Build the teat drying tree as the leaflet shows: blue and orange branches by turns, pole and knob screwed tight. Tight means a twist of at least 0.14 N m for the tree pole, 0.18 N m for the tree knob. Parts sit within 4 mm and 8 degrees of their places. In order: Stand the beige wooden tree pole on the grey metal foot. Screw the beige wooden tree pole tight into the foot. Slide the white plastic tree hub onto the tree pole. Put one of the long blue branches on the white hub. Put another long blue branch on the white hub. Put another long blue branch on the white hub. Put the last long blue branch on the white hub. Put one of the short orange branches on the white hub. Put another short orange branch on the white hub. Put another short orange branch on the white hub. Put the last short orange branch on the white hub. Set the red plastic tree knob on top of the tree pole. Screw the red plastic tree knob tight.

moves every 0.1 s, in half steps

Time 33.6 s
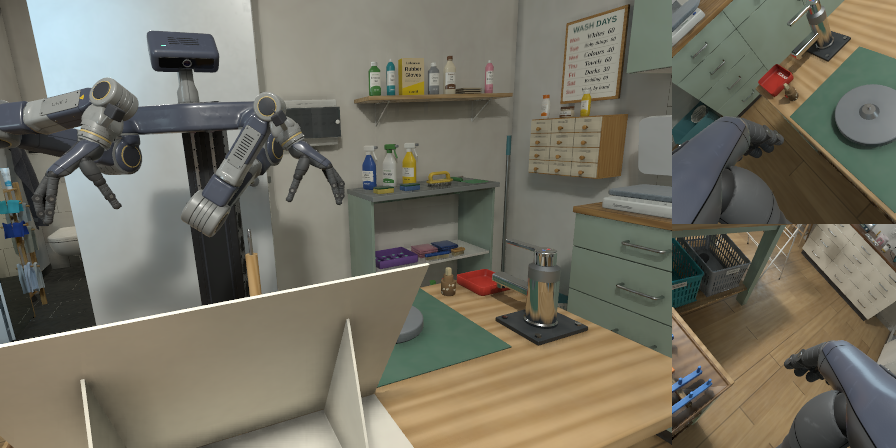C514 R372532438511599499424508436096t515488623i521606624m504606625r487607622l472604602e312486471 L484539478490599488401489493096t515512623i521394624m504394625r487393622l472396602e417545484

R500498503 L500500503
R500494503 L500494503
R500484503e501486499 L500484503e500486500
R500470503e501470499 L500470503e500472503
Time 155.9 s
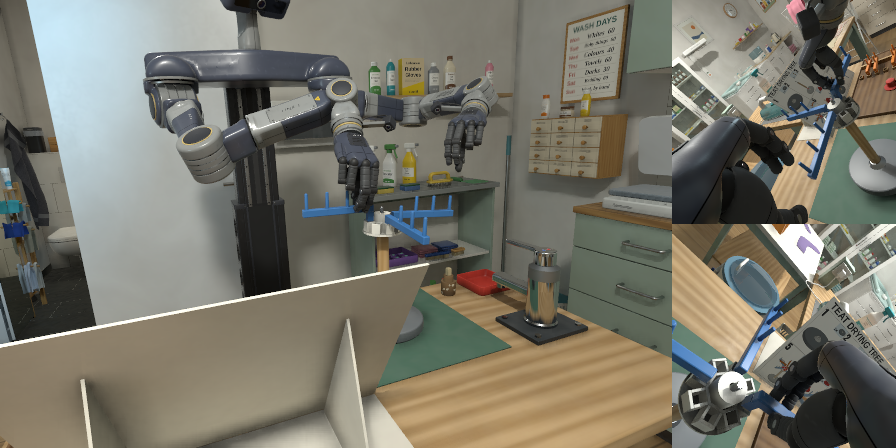C514 R508536433486599492532497405007t515536624i523557626m506558625r490542556l478542551e433508446 L567522470483594470547535581040t515481625i524426625m506426625r490460566l479461559e562488576

R499506501
R496508501
R496504501
hold
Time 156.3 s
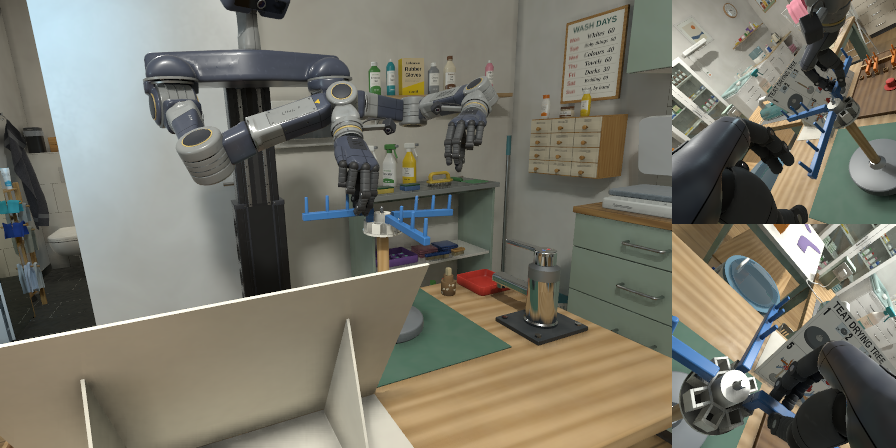C514 R508537433486599492532497405007t515536624i523557626m506558625r490542556l478542551e433509446 L567522470483594470547535581040t515481625i524426625m506426625r490460566l479461559e562488576

hold
R496506501499500496500
R494514503499498493500
R494516500499488496500
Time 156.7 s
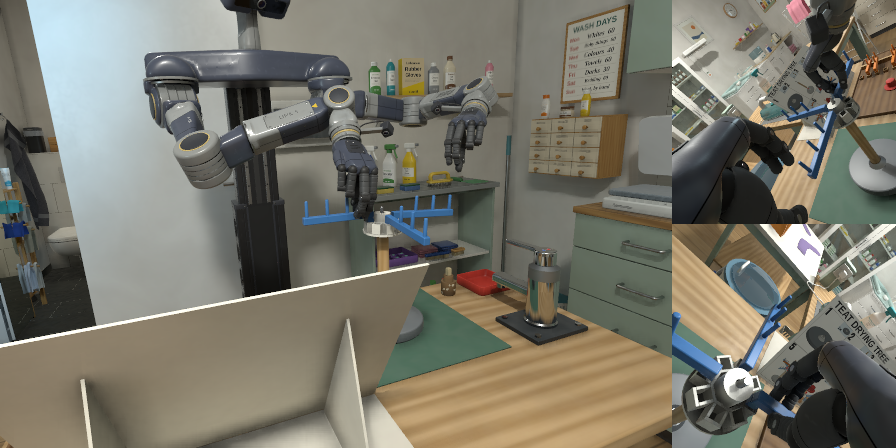C514 R508539433489599491533495406007t515536624i523557626m506558625r490542556l478542551e431511446 L567522470483594470547535581040t515481625i524426625m506426625r490460566l479461559e562488576

R500512494499478499500
R502506490499472499500
R503502489500466500500
R504498487501464499500e470496484
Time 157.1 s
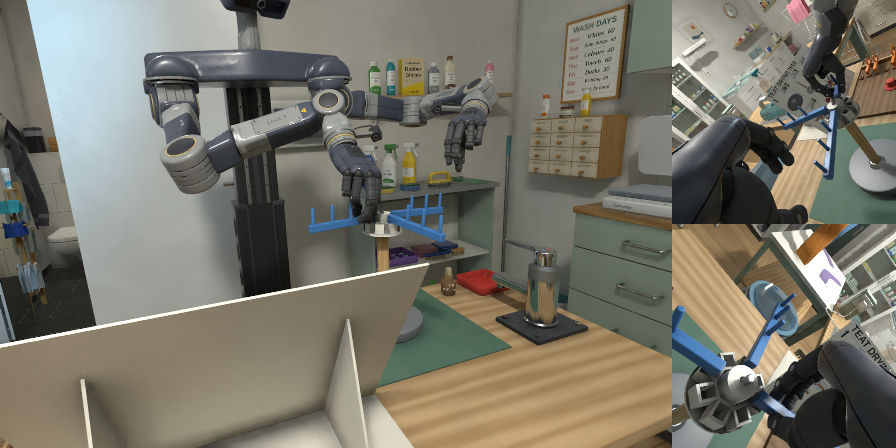C514 R509541431491599488554495416007t515536624i523557626m506558625r490542556l478542551e426513444 L567522470483594470547535581040t515481625i524426625m506426625r490460566l479461559e562488576

R506498489501464499500
R506498489499464499500
R506498489499464499500
R507498490500464500500
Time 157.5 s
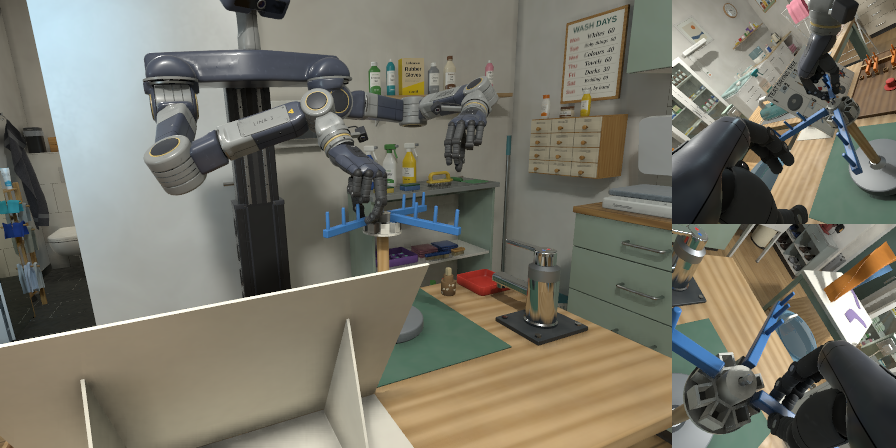C514 R512540428495599486575495434007t515536624i523557626m506558625r490542556l478542551e419513442 L567522470483594470547535581040t515481625i524426625m506426625r490460566l479461559e562488576

R509498492501466499500
R509498492501466499500
R510498493500464500500
R510498493499464499500e489490491
